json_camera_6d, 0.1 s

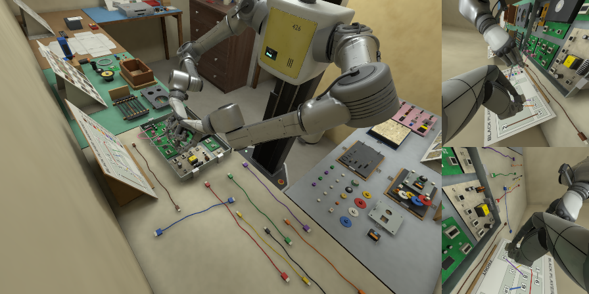R -217 -52 845, -58 80 16, 67 58 -46, 5, tips 16 36 134, 18 65 135, 7 48 68, -11 46 60. L -152 6 731, -58 78 22, 63 60 -49, 5, tips 16 -35 134, 17 -64 135, 7 -49 67, -11 -47 60. Base. Camera 760, 7 -67 -74
{"right": {"position": [-0.217, -0.052, 0.845], "rotation": [0.465, 0.158, 0.871, 0.669, 0.582, -0.462], "gripper": 0.005, "thumb": [0.016, 0.036, 0.134], "index": [0.018, 0.065, 0.135], "middle": [0.007, 0.048, 0.068], "ring": [-0.011, 0.046, 0.060]}, "left": {"position": [-0.152, 0.006, 0.731], "rotation": [0.517, 0.147, 0.843, 0.628, 0.605, -0.490], "gripper": 0.005, "thumb": [0.016, -0.035, 0.134], "index": [0.017, -0.064, 0.135], "middle": [0.007, -0.049, 0.067], "ring": [-0.011, -0.047, 0.060]}, "base": [0.000, 0.000, 0.000]}

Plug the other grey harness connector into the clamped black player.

{"right": {"position": [-0.230, -0.060, 0.855], "rotation": [0.477, 0.168, 0.863, 0.642, 0.603, -0.473], "gripper": 0.000, "thumb": [0.020, 0.074, 0.115], "index": [0.024, 0.027, 0.114], "middle": [0.007, 0.048, 0.068], "ring": [-0.011, 0.045, 0.061]}, "left": {"position": [-0.176, 0.040, 0.767], "rotation": [0.480, 0.181, 0.858, 0.634, 0.605, -0.482], "gripper": 0.000, "thumb": [0.021, -0.075, 0.114], "index": [0.025, -0.025, 0.113], "middle": [0.007, -0.049, 0.067], "ring": [-0.011, -0.047, 0.060]}, "base": [0.000, 0.000, 0.000]}
